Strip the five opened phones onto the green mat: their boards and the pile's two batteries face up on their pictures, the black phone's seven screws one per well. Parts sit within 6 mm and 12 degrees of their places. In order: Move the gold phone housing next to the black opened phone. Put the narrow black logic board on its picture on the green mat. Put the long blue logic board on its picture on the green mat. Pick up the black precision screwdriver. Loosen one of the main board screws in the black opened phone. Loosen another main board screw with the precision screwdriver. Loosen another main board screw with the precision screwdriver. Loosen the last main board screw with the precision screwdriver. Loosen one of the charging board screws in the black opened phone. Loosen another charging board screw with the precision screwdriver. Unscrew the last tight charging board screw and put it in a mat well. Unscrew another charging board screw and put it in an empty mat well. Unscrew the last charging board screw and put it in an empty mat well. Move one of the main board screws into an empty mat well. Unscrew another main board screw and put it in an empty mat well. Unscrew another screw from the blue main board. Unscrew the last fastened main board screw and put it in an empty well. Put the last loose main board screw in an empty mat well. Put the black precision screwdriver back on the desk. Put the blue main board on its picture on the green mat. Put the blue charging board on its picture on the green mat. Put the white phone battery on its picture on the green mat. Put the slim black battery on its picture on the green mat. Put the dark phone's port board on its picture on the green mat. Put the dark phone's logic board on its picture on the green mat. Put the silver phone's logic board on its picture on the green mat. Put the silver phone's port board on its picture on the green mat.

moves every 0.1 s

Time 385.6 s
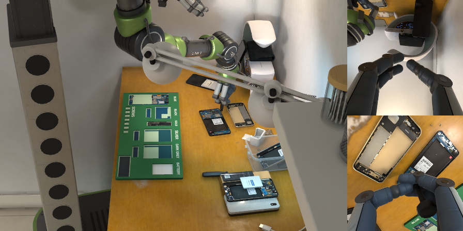C536 R543753616492599488444485418000t500504625i512499628m488504627e478661556 L524689662576564491508504600004t500511646i512490647m488490647e394654653

R499499498
R499498498
R499497499
hold
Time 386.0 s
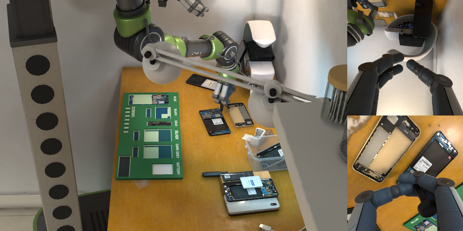C536 R543753616491599488444485418000t500504625i512499628m488504627e478662556 L525689662576564491508504600004t500511646i512490647m488490647e394654653

hold
hold
hold
R500499499
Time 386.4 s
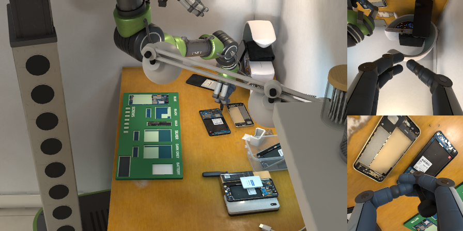C536 R543753616492599488444485418000t500504625i512499628m488504627e478662556 L524689662576564491508504600004t500511646i512490647m488490647e394654653

R500500498
R500502498
R499503499
hold
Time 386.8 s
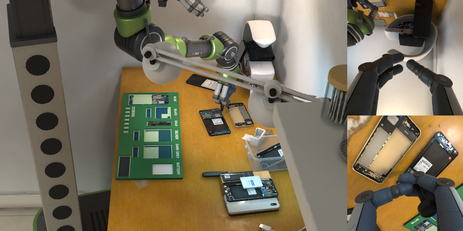C536 R543753616492599488444486418000t500504625i512499628m488504627e478661556 L524689662576564491508504600004t500511646i512490647m488490647e394654653

hold
R499501499
hold
hold
